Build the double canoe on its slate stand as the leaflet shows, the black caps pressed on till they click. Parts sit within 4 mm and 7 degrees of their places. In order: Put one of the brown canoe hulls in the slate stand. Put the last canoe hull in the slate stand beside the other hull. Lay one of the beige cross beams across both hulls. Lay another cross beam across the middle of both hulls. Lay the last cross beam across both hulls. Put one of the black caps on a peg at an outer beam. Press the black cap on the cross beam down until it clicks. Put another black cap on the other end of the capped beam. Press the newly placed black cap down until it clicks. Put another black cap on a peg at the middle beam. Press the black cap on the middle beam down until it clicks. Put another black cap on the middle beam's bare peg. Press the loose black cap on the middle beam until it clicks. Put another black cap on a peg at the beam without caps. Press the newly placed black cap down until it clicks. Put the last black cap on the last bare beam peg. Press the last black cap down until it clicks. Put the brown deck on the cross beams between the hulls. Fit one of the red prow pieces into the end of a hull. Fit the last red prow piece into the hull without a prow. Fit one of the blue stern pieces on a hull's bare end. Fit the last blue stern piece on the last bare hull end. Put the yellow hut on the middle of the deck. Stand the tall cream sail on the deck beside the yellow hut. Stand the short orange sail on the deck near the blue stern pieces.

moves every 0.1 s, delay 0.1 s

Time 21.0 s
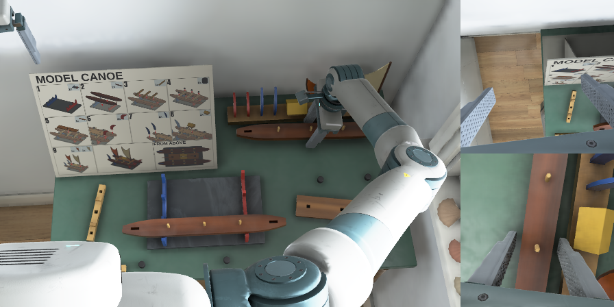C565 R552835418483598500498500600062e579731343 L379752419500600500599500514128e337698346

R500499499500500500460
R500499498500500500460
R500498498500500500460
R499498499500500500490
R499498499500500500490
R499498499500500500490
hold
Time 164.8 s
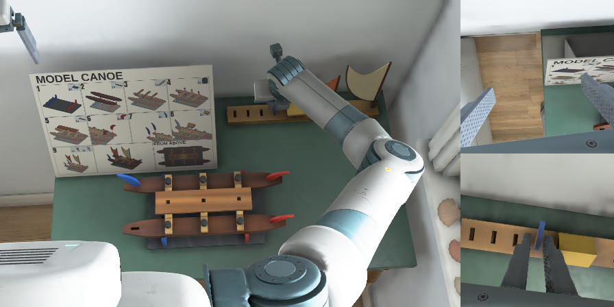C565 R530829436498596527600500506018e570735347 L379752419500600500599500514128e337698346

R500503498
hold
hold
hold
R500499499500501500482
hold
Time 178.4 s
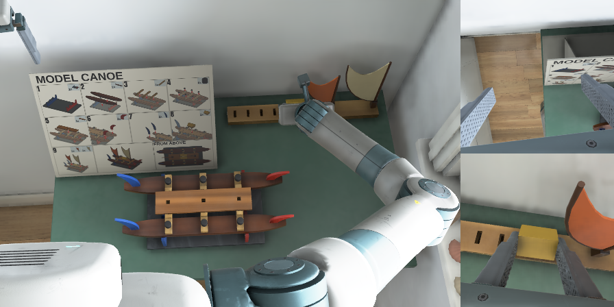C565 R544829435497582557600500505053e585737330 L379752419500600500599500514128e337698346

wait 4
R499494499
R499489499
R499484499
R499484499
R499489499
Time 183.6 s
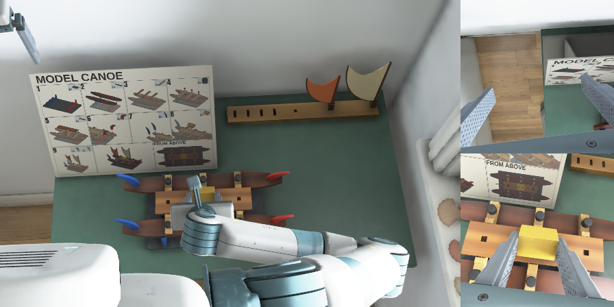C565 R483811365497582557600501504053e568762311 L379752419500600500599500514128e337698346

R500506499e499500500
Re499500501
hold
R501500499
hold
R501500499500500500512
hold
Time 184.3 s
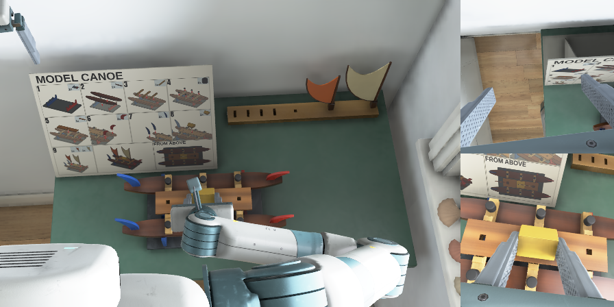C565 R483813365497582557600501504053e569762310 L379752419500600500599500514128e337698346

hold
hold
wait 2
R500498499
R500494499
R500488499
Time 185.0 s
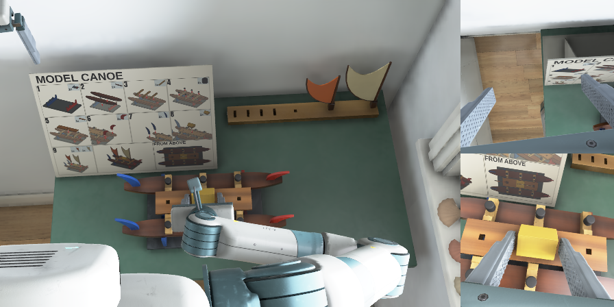C565 R483812365497582557600501504065e569762310 L379752419500600500599500514128e337698346

R500480499
R500474499
R500476499
R500481499
R500489499
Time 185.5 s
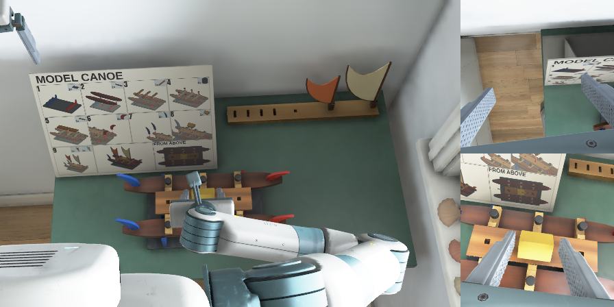C565 R483804364497582557600501505065e568762312 L379752419500600500599500514128e337698346

R500494500
hold
hold
hold
R506498503499498500460
R514496509497494499460e521480513
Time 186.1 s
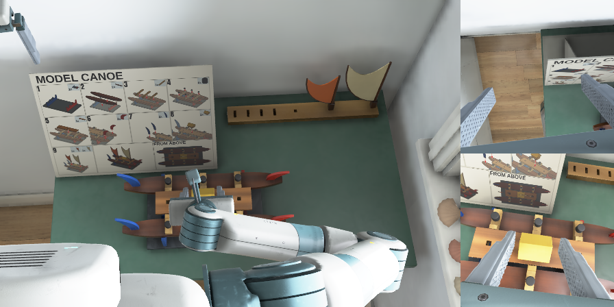C565 R483802365497582557600501505063e568761313 L379752419500600500599500514128e337698346

R528493518493488498472
R539491526490483498500
R548489531488480498500
R552487533488478497500
R553486534488478496500
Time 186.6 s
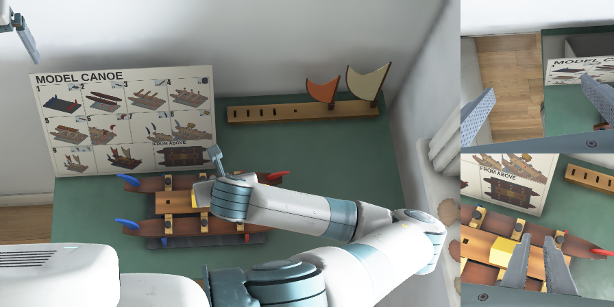C565 R498800375489589545597499526020e589739321 L379753419500600500599500514128e337698346

R553485534488478495500
R553485534489478494500
R554485534489478494500
R554485534490477493500
R555485534490477492500
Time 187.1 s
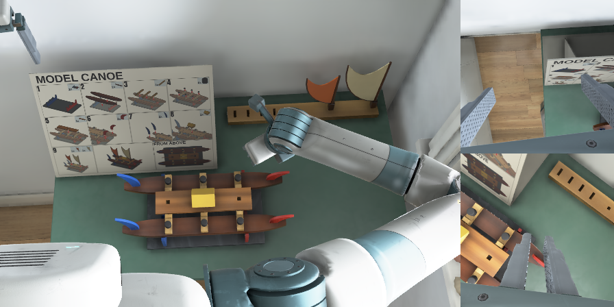C565 R522794390485596524582499557020e602716326 L379752419500600500599500514128e337698346

R555486534491477491500
R556486534492477490500
R555486534492477490500
R556485534493477489500
R556485535494477488500e486489526
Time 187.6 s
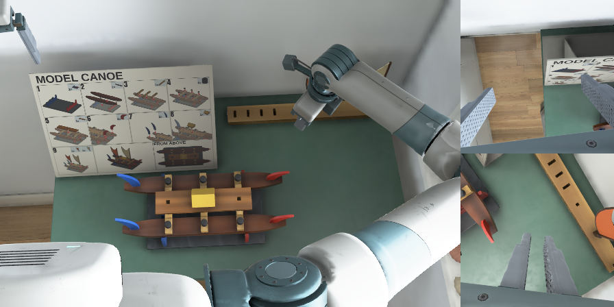C565 R547788406492600506558499582020e600708333 L379752419500600500599500514128e337698346

R557485536495477488500
R557484537496477487500
R558484537497477487500
R557485538498477486500
R557485538499477486500
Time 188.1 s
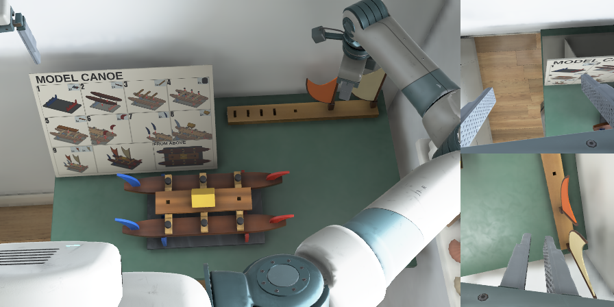C565 R572782422508600499526499596020e594704343 L379752419500600500599500514128e337698346

R553487536500478486500
R548488532501481487500
R537491525501485490500
R526494517501490493500
R513496509501494495500
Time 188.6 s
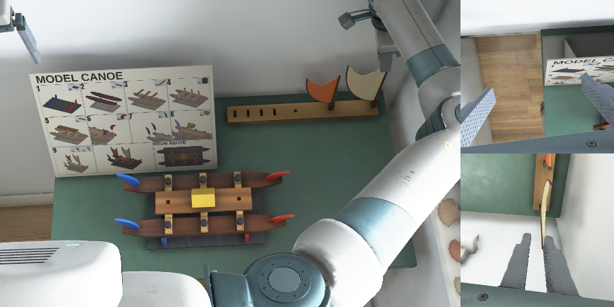C565 R593777436524597502498498600020e589701350 L379752419500600500599500514128e337698346

R505498503501497497500
hold
hold
hold
hold
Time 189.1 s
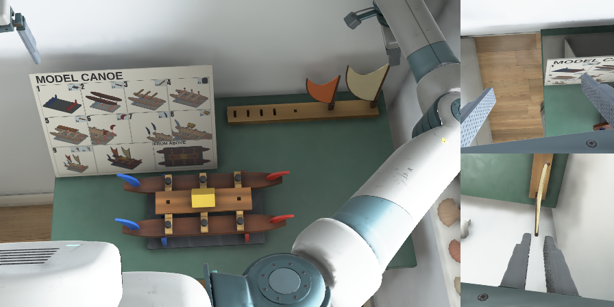C565 R596777438527596504494497600020e588701351 L379752419500600500599500514128e337698346

hold
R498498498
hold
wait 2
R499505498
R499513498
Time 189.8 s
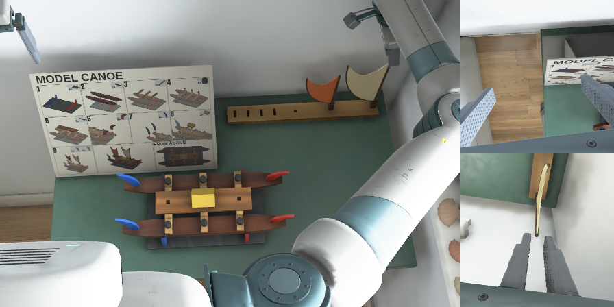C565 R596777438527596504494497600020e588701351 L379752419500600500599500514128e337698346

R499525498
R499535499
R499542499
R499544499e483518508
R500541498
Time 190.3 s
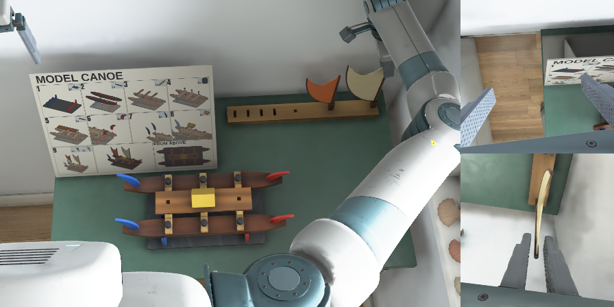C565 R596793438527596504494498600020e584708352 L379752419500600500599500514128e337698346

R499536498
R499527498
R499519498
R499510498
hold
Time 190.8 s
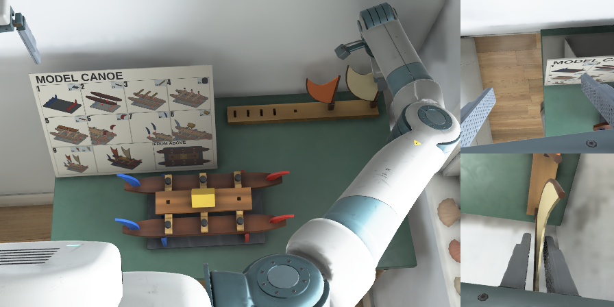C565 R596805438527596504494497600020e580713353 L379752419500600500599500514128e337698346

hold
hold
R499498498500500500480
hold
hold
hold
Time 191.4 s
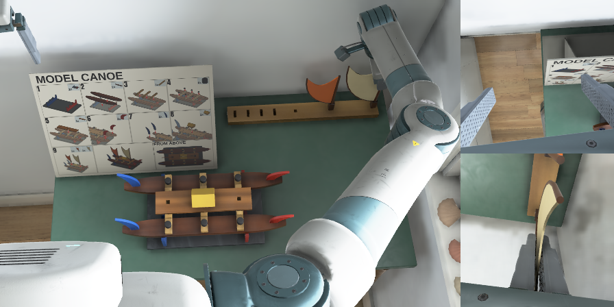C565 R596806437527596503494498600006e580713354 L379752419500600500599500514128e337698346

hold
R499498500
hold
hold
R499493500
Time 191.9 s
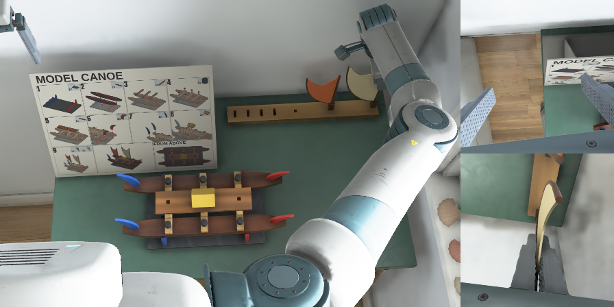C565 R596806437527596503494499600006e579713354 L379752419500600500599500514128e337698346

R499489500
R499485500
R498484499
R495484496
R490484490
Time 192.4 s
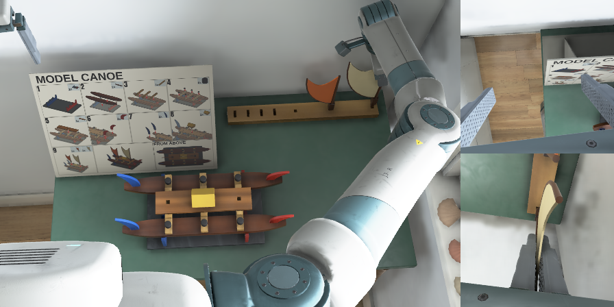C565 R595801438527596504494497600006e582711353 L379752419500600500599500514128e337698346

R478484480
R466483471
R457482464
R453482461
R451482459498501501500
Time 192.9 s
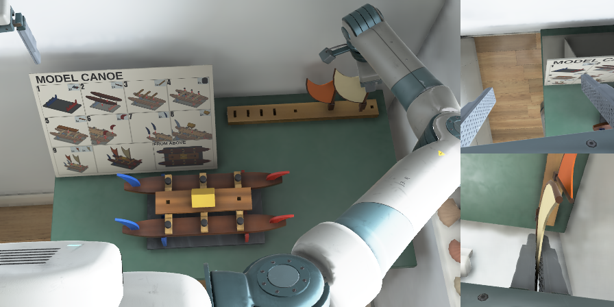C565 R581794426528596505494496600006e591708345 L379752419500600500599500514128e337698346

R450482459e508494493
R450482459
R450482459
R450482459
R450482459
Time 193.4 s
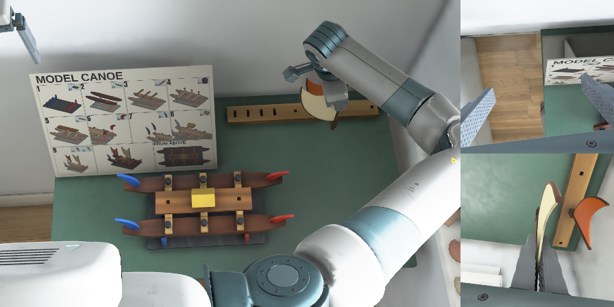C565 R560786409527596504494497600006e595707341 L379752419500600500599500514128e337698346

R450482459498500501500
R450483459
R450483459
R450483460499501501500
R452484462e482507516
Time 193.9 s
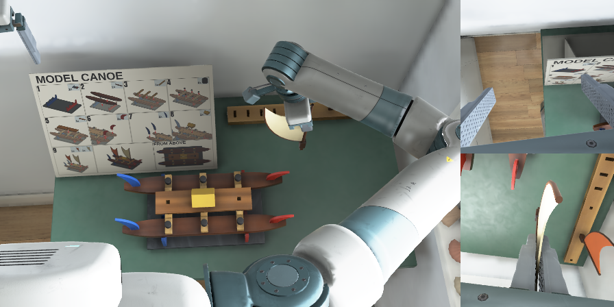C565 R538779392526596504494498600006e592709344 L379752419500600500599500514128e337698346

R455487464e481499520
R461492468e481495521
R464497471e481493522
R462504469e478496523
R458508465498500501500e472499525
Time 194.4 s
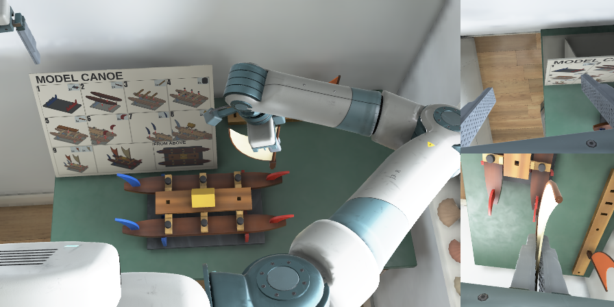C565 R521776379526597503495498600006e584708352 L379753419500600500599500514128e337698346

R458509464e468499526
R461509467e468501524
R470507475e474501519
R479505482e481501513
Re489500507
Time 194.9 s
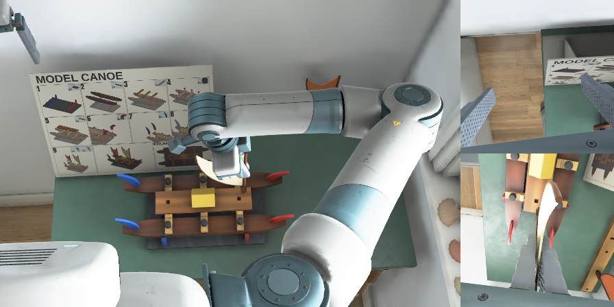C565 R505780366525597502495500600006e573708361 L379753419500600500599500514128e337698346

R496500495
hold
hold
hold
hold
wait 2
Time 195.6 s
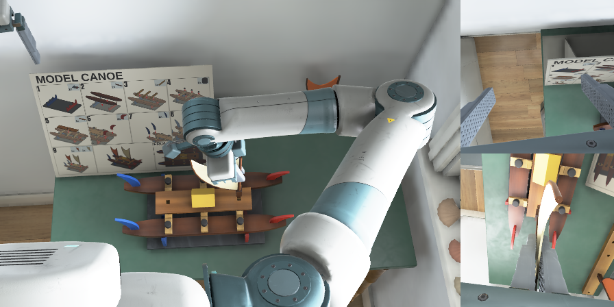C565 R504781365525597501495500600006e572708362 L379752419500600500599500514128e337698346

R501500500
hold
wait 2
R500503498
R500507498
R500510498
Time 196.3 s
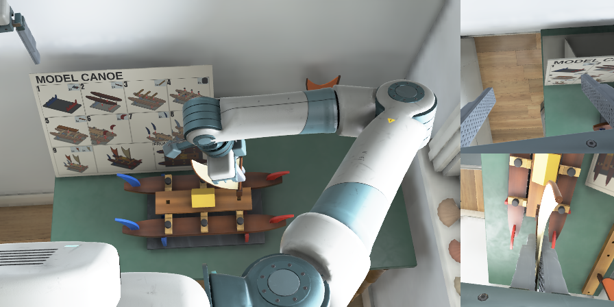C565 R504781366525597501495500600006e572709362 L379752419500600500599500514128e337698346

R500510499
R500507499
hold
hold
hold
